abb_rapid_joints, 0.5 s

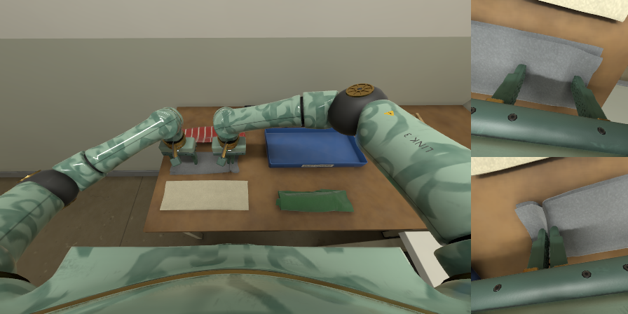R joints 87 3 -111 78 107 -80 101, 455 20 15, 0 -2 -100, -1 100 -2, 4. L joints 50 36 -59 100 93 -117 91, 452 195 15, -1 1 -100, 0 100 1, 65. Torso joints 325. Base. Head 0 58. Camera 139 0 546, 53 0 -85, 0 -100 0
T_ROB_R: MoveAbsJ [87.3,2.5,-111.1,77.7,106.6,-80.5,100.7], vmax, fine, tool0;
T_ROB_R: g_MoveTo 4.0;
T_ROB_L: MoveAbsJ [49.9,36.2,-58.9,100.1,93.0,-117.0,90.8], vmax, fine, tool0;
T_ROB_L: g_MoveTo 65.4;
Set_torso [324.8];
Set_base [0.0,0.0,0.0];
Set_head [0.1,58.0];

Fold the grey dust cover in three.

T_ROB_R: MoveAbsJ [87.1,2.6,-111.1,77.4,106.5,-80.4,100.5], vmax, fine, tool0;
T_ROB_R: g_MoveTo 2.3;
T_ROB_L: MoveAbsJ [49.7,35.6,-58.9,99.5,92.7,-116.6,90.5], vmax, fine, tool0;
T_ROB_L: g_MoveTo 54.8;
Set_base [0.1,-0.1,0.0];
Set_head [0.2,58.0];
